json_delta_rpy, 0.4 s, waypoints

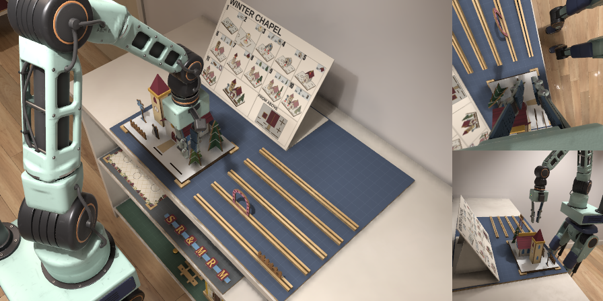R 405 110 977, 0 1 -100, -100 0 0, 22. Base. Camera -45 -543 1914, 42 48 -77, 75 -66 0

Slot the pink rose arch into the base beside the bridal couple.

{"arm": {"position": {"x": 33.2, "y": -154.0, "z": -24.2}, "rotation": {"roll": -0.7, "pitch": 0.0, "yaw": 0.0}}, "base": {"forward": -0.1, "left": 0.1, "turn_left": 0.0}}
